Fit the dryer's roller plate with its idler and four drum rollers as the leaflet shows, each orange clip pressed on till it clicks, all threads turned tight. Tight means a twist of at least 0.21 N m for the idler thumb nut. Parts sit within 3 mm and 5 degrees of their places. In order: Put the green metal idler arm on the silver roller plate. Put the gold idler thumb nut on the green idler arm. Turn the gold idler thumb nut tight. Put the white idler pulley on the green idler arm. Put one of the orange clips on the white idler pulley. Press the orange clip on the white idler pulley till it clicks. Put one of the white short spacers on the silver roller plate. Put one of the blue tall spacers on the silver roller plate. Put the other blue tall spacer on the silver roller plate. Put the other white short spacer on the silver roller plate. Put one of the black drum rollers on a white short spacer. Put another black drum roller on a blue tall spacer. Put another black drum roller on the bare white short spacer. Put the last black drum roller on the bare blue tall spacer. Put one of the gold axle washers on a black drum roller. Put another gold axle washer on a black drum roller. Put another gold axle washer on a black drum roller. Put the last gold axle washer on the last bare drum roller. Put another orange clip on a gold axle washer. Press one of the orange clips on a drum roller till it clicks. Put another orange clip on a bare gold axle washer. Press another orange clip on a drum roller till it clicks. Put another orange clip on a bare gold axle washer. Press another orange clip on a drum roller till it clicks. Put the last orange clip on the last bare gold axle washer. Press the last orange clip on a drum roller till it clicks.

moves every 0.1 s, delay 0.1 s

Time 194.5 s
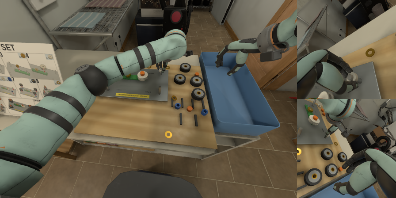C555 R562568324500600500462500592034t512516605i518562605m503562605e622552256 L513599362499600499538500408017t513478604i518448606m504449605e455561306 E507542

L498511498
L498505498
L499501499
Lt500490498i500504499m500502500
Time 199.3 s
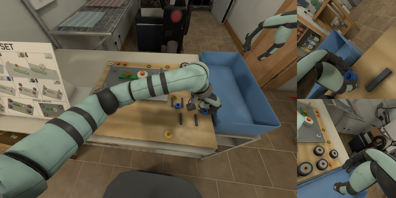C555 R575552322500600500462500592034t512516605i518562605m503562605e624543251 L555607304500600500401500513018t513477604i518447605m503447605e462578299 E507542

L493486502500502500500
L484481507500507500500m500503499
L476478512500512500500
L468478517500514500500t501490498i499507498
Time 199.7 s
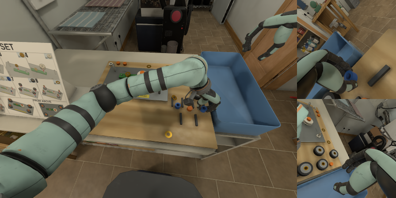C555 R575552322500600500462500592034t512516605i518562605m503562605e624543251 L551602306500600500402500518017t512477604i518447606m503447605e459575301 E507542

L462479519500515500500t501489498i499508498
L459481520500516500500t501488497m500503499
L459483521500515501500
L459485522500515501500i499509497
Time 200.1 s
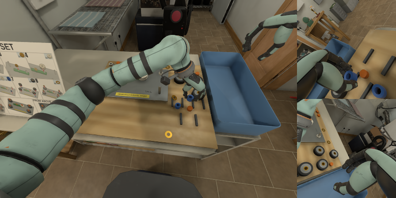C555 R575552322500600500462500592034t512516605i518562605m503562605e624543251 L536593314501600501408500540017t512476605i518447606m503447605e449570305 E507542

L458487522500515501500
L458489521499515501500
L461491520499515501500
L470494515500515500500
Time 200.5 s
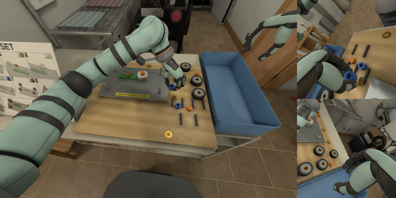C555 R575552322500600500462500592034t512516605i518562605m503562605e625543251 L518588324500600500419500559016t512476605i518447606m503447605e441565307 E507542

L480497509500514500500
L490498504500509501500
Lt502490498i500507498
Lt502492498i500506498
